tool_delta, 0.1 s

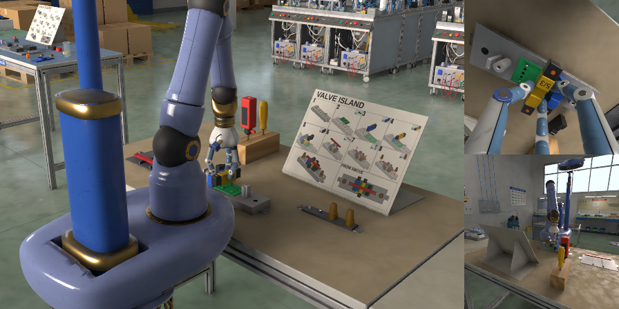R -19 638 1516, 1 100 1, -70 0 71, 29, tips 0 -22 150, 20 11 147, -19 12 148. Base. Camera 716, 0 36 93, 100 0 0

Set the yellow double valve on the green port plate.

R500501501501499500485t500510497i500494499m501494499 B500500500
